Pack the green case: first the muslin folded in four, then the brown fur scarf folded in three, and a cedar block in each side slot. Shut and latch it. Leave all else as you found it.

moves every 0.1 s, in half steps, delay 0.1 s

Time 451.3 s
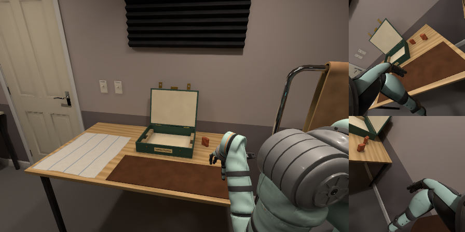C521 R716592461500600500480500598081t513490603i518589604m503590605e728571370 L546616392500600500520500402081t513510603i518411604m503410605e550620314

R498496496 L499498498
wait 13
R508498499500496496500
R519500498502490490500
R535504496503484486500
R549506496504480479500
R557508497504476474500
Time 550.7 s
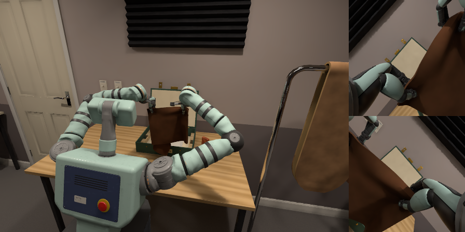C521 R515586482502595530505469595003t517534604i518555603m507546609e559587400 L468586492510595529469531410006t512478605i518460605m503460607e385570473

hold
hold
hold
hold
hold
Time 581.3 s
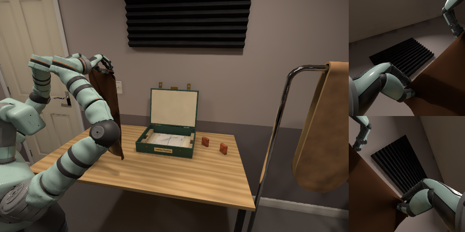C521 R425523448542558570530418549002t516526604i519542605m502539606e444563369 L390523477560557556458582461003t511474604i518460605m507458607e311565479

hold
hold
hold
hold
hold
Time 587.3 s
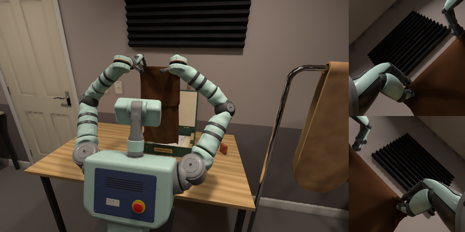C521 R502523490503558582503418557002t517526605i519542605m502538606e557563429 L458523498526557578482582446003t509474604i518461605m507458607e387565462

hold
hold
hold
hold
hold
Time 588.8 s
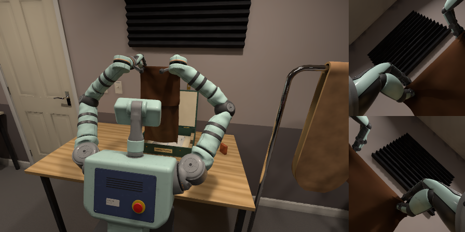C521 R502523490503558582503418557002t517526605i519542605m502538606e557563429 L458523498526557578482582446003t509474604i518461605m507458607e387565462

hold
hold
hold
hold
hold
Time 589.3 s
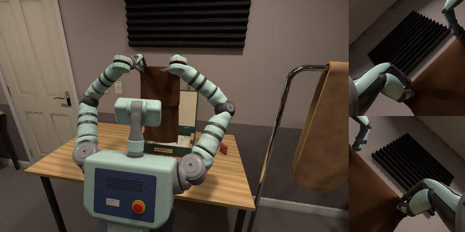C521 R502523490503558582503418557002t517526605i519542605m502538606e557563429 L458523498526557578482582446003t509474604i518461605m507458607e387565462

hold
hold
hold
hold
hold
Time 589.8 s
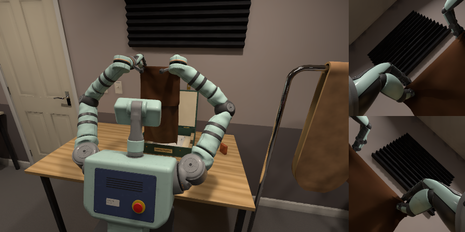C521 R502523490503558582503418557002t517526605i519542605m502538606e557563429 L458523498526557578482582446003t509474604i518461605m507458607e387565462

hold
hold
hold
hold
hold
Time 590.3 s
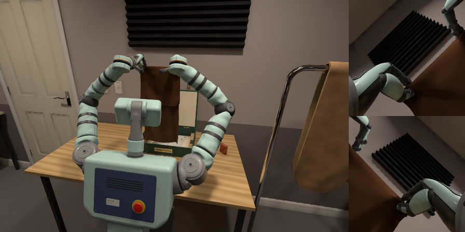C521 R502523490503558582503418557002t517526605i519542605m502538606e557563429 L458523498526557578482582446003t509474604i518461605m507458607e387565462

hold
hold
hold
hold
hold
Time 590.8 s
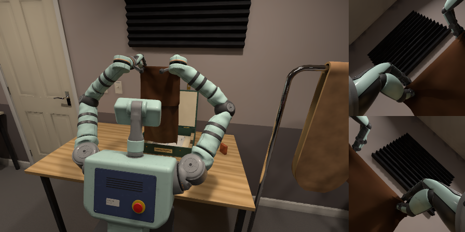C521 R502523490503558582503418557002t517526605i519542605m502538606e557563429 L458523498526557578482582446003t509474604i518461605m507458607e387565462

hold
hold
hold
hold
R499496498 L499496498
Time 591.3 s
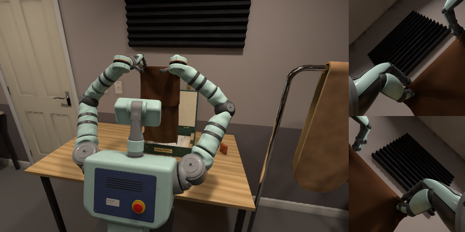C521 R502523490503558582503418557002t517526605i519542605m502538606e557563429 L458523498526557578482582446003t509474604i518461605m507458607e387565462

R503496507502500499500 L503496507502500499500
R508498518504500500500 L507496521504500498500
R514498537506500499500 L513498540506502498500
R518498556508500499500 L518498556507504497500
R521496563511500500500 L519496564510502498500
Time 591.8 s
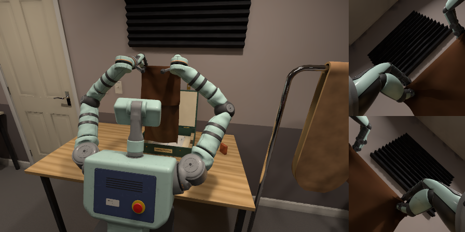C521 R504522495503556583502417555002t517526605i519542605m502538606e557565431 L459522504527555579483583448003t509474604i518461605m507458607e389567464

R522496565511500500500 L521496567510502498500
R522498565513500499500 L521498567511504495500
R519502564513500499500 L518502566511502495500
R517508565513498499500 L516508567514502496500
R516514567514500498500e498528520 L516512567513502494500
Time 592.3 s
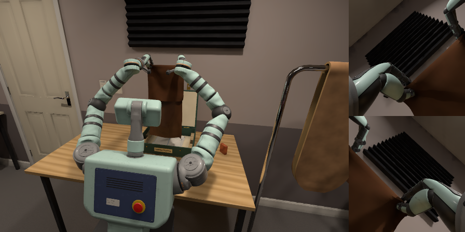C521 R509523515504548588502412548002t517526604i519542605m502539606e556571437 L465523523530548582484588455002t509474604i518461605m507458607e394573469

R516518567514500498500 L514518568513500494500
R515518565515500500500 L514518568515500494500
R515518565515500500500 L514520566515500494500e516526513
R514520566515500500500 L513522564514500496500
R513522560513500499500 L512520558512500497500
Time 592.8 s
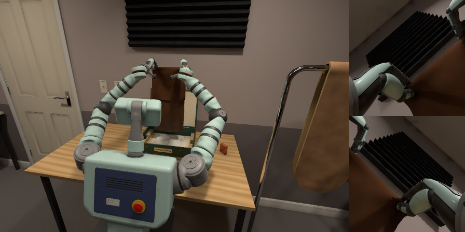C521 R514528535504537593501407537002t517526604i519542605m502539606e554579443 L469528544532537587487593465002t509474604i518460605m507458607e399580473

R512524552511500500500 L512522554511500495500
R509526546511500500500 L509526546511500495500
R509526542511500500500 L507528541509500496500
R509528540509500500500 L507528541507500497500
R508528538508500499500 L508528538507500497500
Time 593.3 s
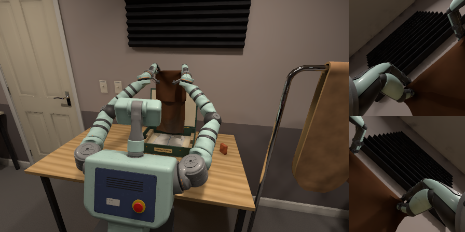C521 R517535550504527596501404527002t517526604i519542605m502539606e549586449 L472535559533528590490596474002t510474604i518460605m507458608e406586476

R509528535508500499500e476518519 L507528536507500497500
R507526532507500501500 L505524533507500497500
R505516522506500499500 L503518523506500498500
R503508512 L502510510504500498500
R501500502503500501500 L500500500
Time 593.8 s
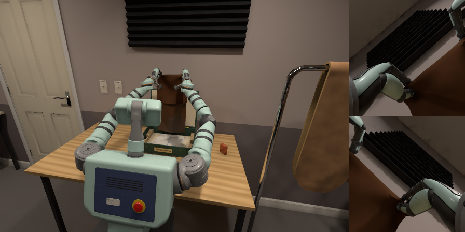C521 R519543561504522598500402522002t517526604i519542605m502539606e544591453 L475543570534522592492598479002t510474604i518460605m507458608e413591477

hold
R499496494
L498496494
hold
hold
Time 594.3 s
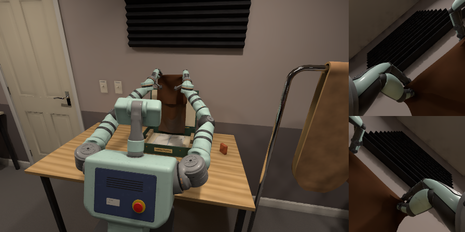C521 R519544562504521598501402521002t517526604i519542605m502539606e543592454 L475544571534521592493598480002t510474604i518460605m507458608e414592477

hold
hold
R499494492 L497496493
L497496493
hold
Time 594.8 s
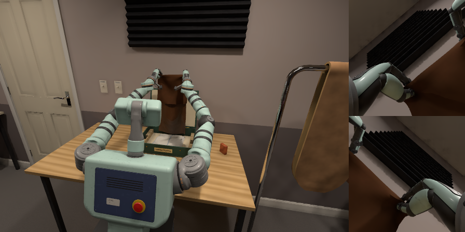C521 R519544562504521598501402521002t517526604i519542605m502539606e543592453 L475544571534521592493598480002t510474604i518460605m507458608e414592477

hold
hold
hold
hold
hold
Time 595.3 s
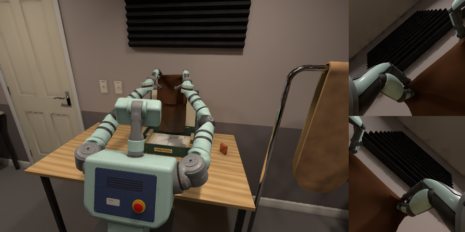C521 R519544562504521598501402521002t517526604i519542605m502539606e543592453 L475544571534521592493598480002t510474604i518460605m507458608e414592478

hold
hold
hold
hold
hold
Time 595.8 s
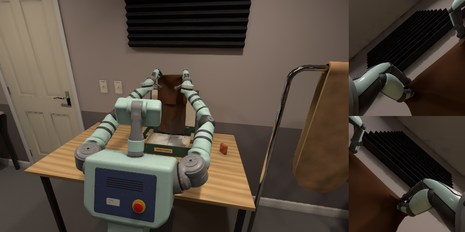C521 R519544562504521598501402521002t517526604i519542605m502539606e543592453 L475544571534521592493598480002t510474604i518460605m507458608e414592477

hold
hold
hold
R499502494 L497502493
R499510494 L497510493
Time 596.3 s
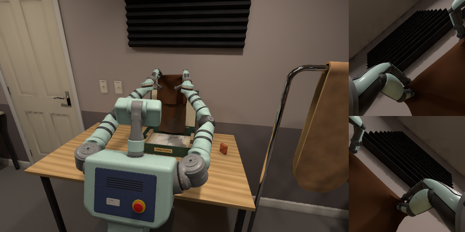C521 R519544562504521598501402521002t517526604i519542605m502539606e543592453 L475544571534521592493598480002t510474604i518460605m507458608e414592477

R499522492497500499500 L497520493498500501500
R499530487496500500500 L497530488496500502500
R497532477492500501500 L494532476494500502500
R494530466490500502500 L490530467491500504500e461518506
R491530458487500501500 L491530458489500505500e458512503
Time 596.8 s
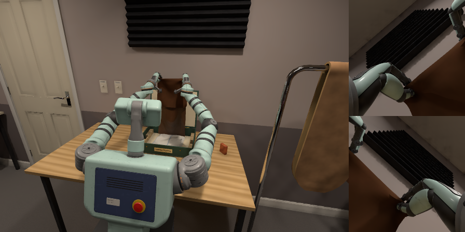C521 R519551560504525597501403525002t517526604i519542605m502539606e548597453 L474551568533524591491597477002t510474604i518460605m507458608e409598479

R489530455485500500500 L491530454486502504500
R490530452485500500500e532504484 L488532453483502505500
R490534452483500501500 L488536453482500508500
R490536452478500501500 L489536450482500508500
R491538449478500501500 L488538448480500509500
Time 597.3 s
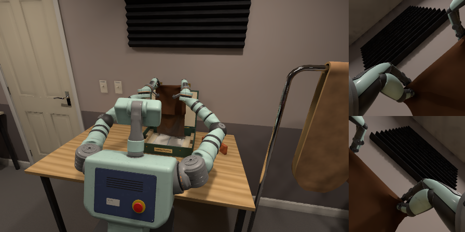C521 R516561548504537593502407537002t517526605i519541605m502539606e559600448 L472561556532538587487593464002t510474604i518460605m507458607e396601479

R488540448478500501500 L488538448480500509500
R488538448477500501500 L488540448479500507500
R490540448475500502500e520496485 L488540448477500508500e476502495
R488540448477500501500e519492483 L488540448478500510500
R488540448476500500500t498523492e514498487 L488538448478500510500
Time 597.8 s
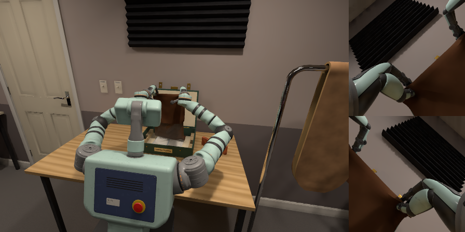C521 R514574534503556583503417556002t517525605i519541605m502538605e566601443 L469574542529556578481583448003t509475604i518461605m507458607e388604478

R489540450476500500500e511500491 L489540450477500508500
R489540450475500502500 L489542450477500508500
R489542450475500502500 L490542452478500510500
R489540450477500501500 L490540452478500510500
R490542452476500500500 L489542450477500508500
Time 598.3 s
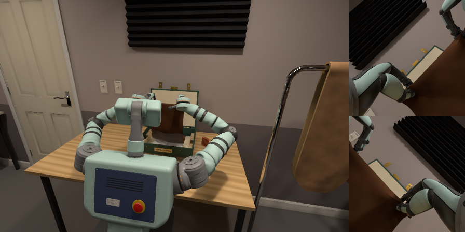C521 R511587520502572569503431572002t517525605i519541605m502538605e570600440 L466587529524572565475569432003t509475604i518461604m507459607e383605477

R492542456476500500500 L489542455478500510500
R491544460478500501500t498524491 L492542462480500509500
R494544470481500502500 L494544472483500507500
R496544480484502503500 L496544480485500506500t505477492
R497544488486502502500 L496542486487500506500
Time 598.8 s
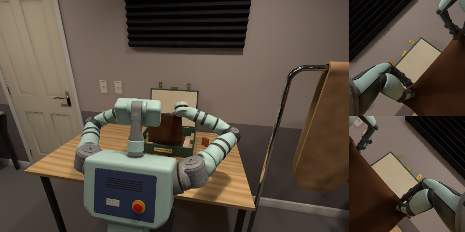C521 R509600509502584554503446584002t517525605i518540605m503537605e572601438 L464600517519584551470554421003t509476604i518462604m507459607e380605476

R498540490489500500500 L497538488488500503500
R499528492491500500500 L498528490492500501500
R499516494 L498518494494500502500
L498506496
R500498496
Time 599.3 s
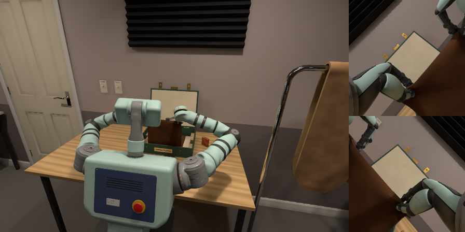C521 R508610506502589546504454589002t517524605i518540605m503537605e573603438 L463610515516589543469546417003t509476604i518462604m507460606e379608476

hold
hold
hold
hold
hold
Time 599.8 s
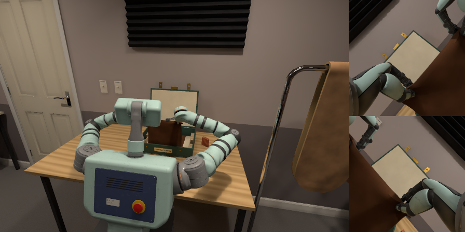C521 R508611506502589546504454589002t517524605i518540605m503537605e573603437 L463610515516589543469545416003t509476604i518462604m507460606e379608476

hold
hold
hold
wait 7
R501504502498500501500 L499504503
R501512508 L501512506
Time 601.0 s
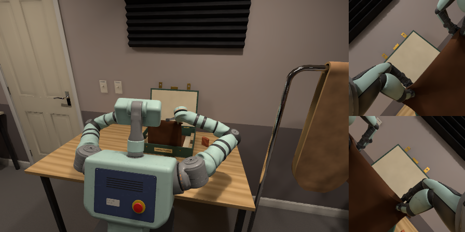C521 R508611506502589546504454589002t517524605i518540605m503537605e573603437 L463610515516589543469545416003t509476604i518462604m507460606e379608476

R503524516497500499500 L502524514498500501500
R505534522 L503532523
R506538530 L506538530498500501500
R508540538 L508542538
R510542544 L508542544
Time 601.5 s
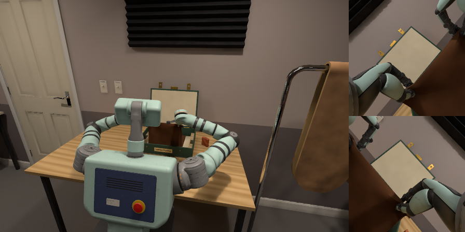C521 R509619512502590544504456589002t517524605i518540605m503537605e572609439 L465618521515590541469544416003t509476604i518462604m507460606e380614477

R509542546 L509542546
R510544548500500500500 L510544548
R513544549 L510544548e516524502
R512542547 L510544548
R509544546 L508544549
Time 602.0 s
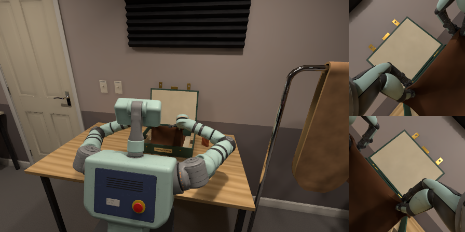C521 R512631526502590544504456590002t517524605i518540605m503537605e569617442 L467631534515590541469544416003t509476604i518462604m507460606e384622477

R510546548 L507544547502500499500
R512546547e480522513 L507544547
R512544547503500501500e478520514 L509546546
R510542548e474522516 L509544546
R511542545504500498500 L509542546504500498500
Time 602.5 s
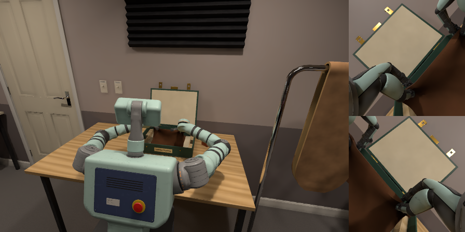C521 R515645539502590544504456590002t517524605i518540605m503537605e564624445 L470644548515590541469544416003t509476604i518462604m507460606e389628478

R510542544 L509542546
R509538540 L507538541
R509534535 L506532534
R506528530 L506526530
R507524525 L505524526
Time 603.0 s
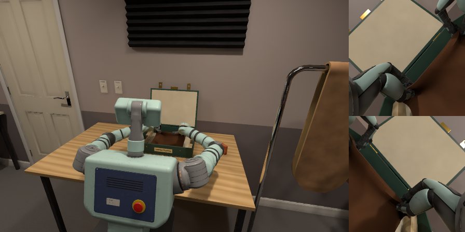C521 R517656552502589545504455589002t517524605i518540605m503537605e557629449 L473656561516589542469545416003t509476604i518462604m507460606e398632478

R506522524 L504522524
R505520522 L503518523
R505512515 L503512516
R502506510t498524491m502494497 L501508508
Rt497517494i498493497m501500499 L499502503t505483495i499505497m497503497
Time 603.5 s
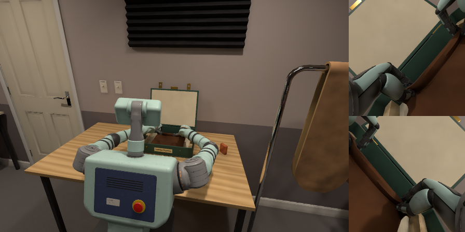C521 R519663559502589545504455589002t517524605i518540605m503537605e551631451 L474663568516589542469545416003t509476604i518462604m507460606e405633478

R499498498t496504498i500509501m501514502 Lt504496499i500488502m497492499
Rt496495499i500514500m500521501 L498496496t503505500i501480501m498482499
Rt496492499i500519500m501518499 Lt503508500i500484500m499485499
Rt497491500i500517499m501512499 Lt502509500i499485499m499486499
Rt499496500i500508499m501505499 Lt501504501i499493500m499494500
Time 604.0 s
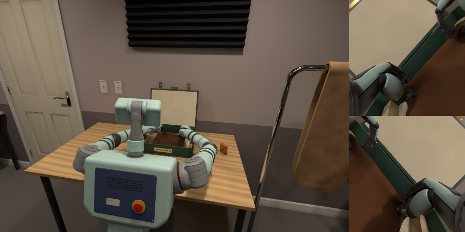C521 R519664560502589545504455589021t514521604i518554605m503556606e550631452 L474664569516589543469545416021t512478604i519445605m504444605e406633478

Ri500501500m500502500 Lt500501500i499497500m500498500
Rt500501500
Li500501500
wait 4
R499496498 L502498499
hold
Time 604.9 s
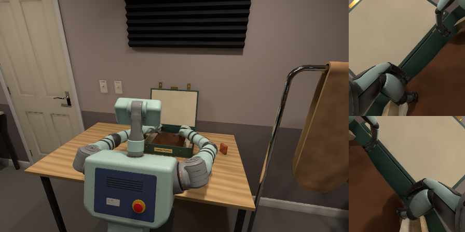C521 R519664560502589545504455589030t513518604i518561605m503561605e550631452 L474664568516589543469545416030t513482604i518439605m504439605e406633478

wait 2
Lt500500501
L498496496
R499498498
R499492498 L498488496
R498482496 L498476494502500499500
R499466492503500501500 L498458490e493478505
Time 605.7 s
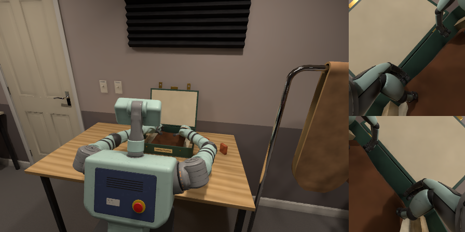C521 R519663560502589545504455589030t513518604i518561605m503561605e550631452 L474663569516589543469545416030t513482605i518439605m504439605e406632478

R499448487 L493438483498500501500
R499434478496500500500e515462500 L488424472493500503500
R500426465487498501500e519450498 L484420463485500506500
R502420455480498500500t500497500i500503500m500503500e520446496 L480424459480500509500
R505418447474498500500 L478426455475500509500
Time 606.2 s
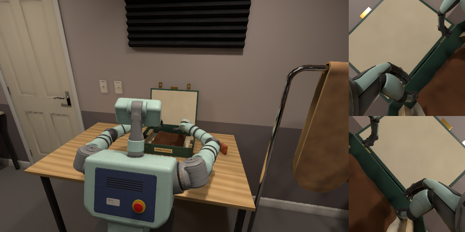C521 R519650556502590543504457590030t513518604i518561605m503561605e555623451 L472647564514591538469541414030t513482605i518439605m504439605e400623480

R513432449472496497500t500494500i500505500m500505500 L481440460477500508500
R522452460476490491500t500492500i500507500m500507500 L488456472485502506500
R533476470483482486500t500495500i500504500m500504500 L493474483491500504500
R546494480489478481500t500492500i500508500m500507500 L497488493
R551506487492474477500t500497500i500503500m500503500 L499496498498500501500
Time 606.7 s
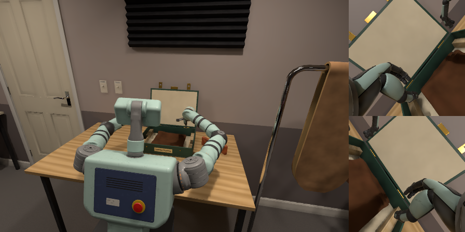C521 R524635544506597524494477597045t512510604i518568605m503568605e561611448 L468634555509597523466525409030t513482605i518439605m504439605e397614480

R551510487492474477500t500492500i500508500m500508500
R551510487494474476500t500497500i500503500m500503500 L498496496
R551508487497474477500t500492500i500507500m500507500
R553510486499474477500t500491500i500508500m500509500
R553512486500474476500
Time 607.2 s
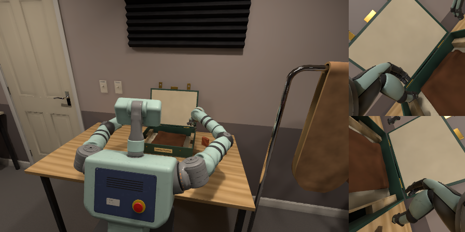C521 R539638541522595522466486593061t512502604i518576606m503576605e567612443 L468634555508597523466524409030t513482605i518439605m504439605e397614480

R553510486502476475500
R555512485504476474500
R552514484505476476500
R548516486504478479500
R538522488503482481500
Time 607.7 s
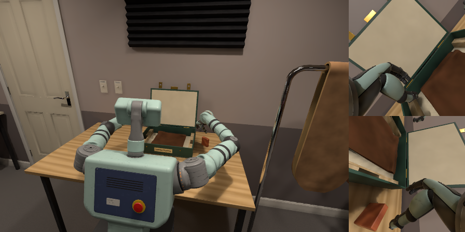C521 R555643538537587532442495581076t512495604i518583606m503584605e575615437 L468634555508597523466524409030t513482605i518439605m504439605e397614480

R525532491501488487500
R513532494499494494500
R503524497
R498512496
R497504497 L498496496
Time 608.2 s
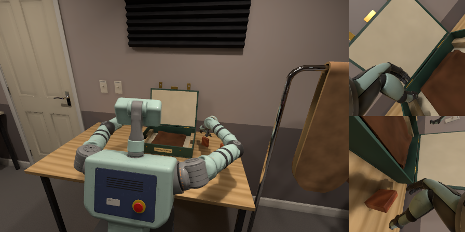C521 R562651537542583537434500575076t512495604i518583606m503584605e577619433 L468634555508597523466524409030t513482605i518439605m504439605e397614480

hold
hold
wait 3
R497494499
L497498499
hold
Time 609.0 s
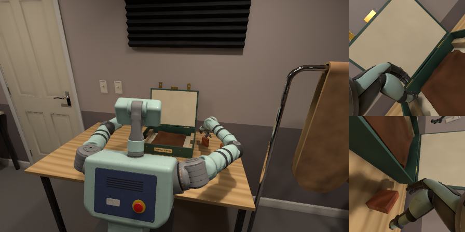C521 R561651537542583537434500575076t512495604i518583606m503584605e577619434 L468634555508597523466524409030t513482605i518439605m504439605e397614480

hold
L498496496
R498498496
R498502496
R497508497
R497518499e495506504
R499528498
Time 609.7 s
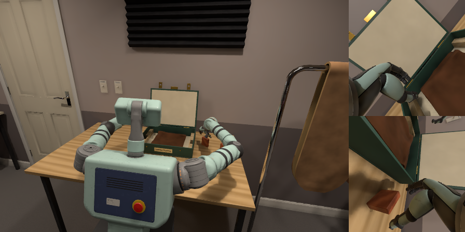C521 R561653537542583537434500575076t512495604i518583606m503584605e577620433 L468634555508597523466524409030t513482605i518439605m504439605e397614480

R498528496
R497526497
R497520497
R499510498
hold
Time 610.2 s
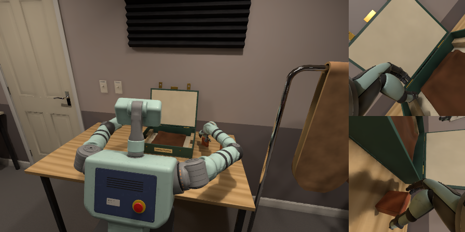C521 R561661537542583537434500575076t512495604i518583606m503584605e577622433 L468634555508597523466524409030t513482605i518439605m504439605e397614480

R497498497
hold
hold
hold
Rt500506500i500495500m500495500
Rt500512500i500490500m500489500
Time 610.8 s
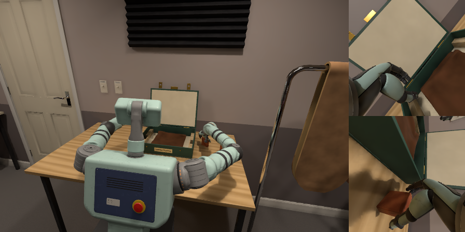C521 R561661537542583537434500575076t512495604i518583606m503584605e577623433 L468634555508597523466524409030t513482605i518439605m504439605e397614480

Rt500512500i500490500m500488500
Rt500511500i500490500m500488500
Rt500501500i500501500m500499500
Rt501506500i500499500
Rt501512500i500496500m500499500
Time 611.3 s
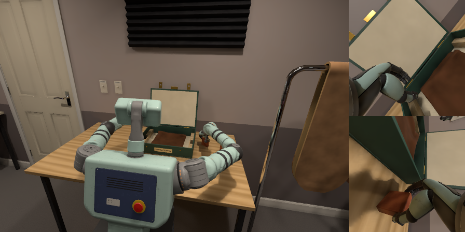C521 R561661537542583537434500575056t513505605i518574606m503573606e577623433 L468634555508597523466524409030t513482605i518439605m504439605e397614480

Rt501514499i499492499m500496499
R499490498t500512499i499492500
R499482498t500513499i500490500m500493499
R498466496
R497446497
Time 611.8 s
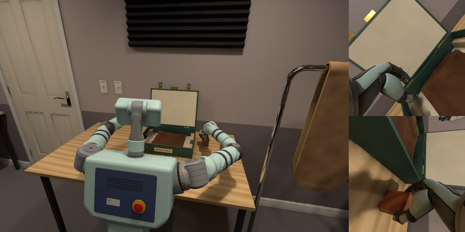C521 R561659537542583537434500575053t513507605i518573606m503573605e577622433 L468634555508597523466524409030t513482605i518439605m504439605e397614480

R497430497
R498418496
R494420496500504500500
R485434496500512500500
R474458496500520500500
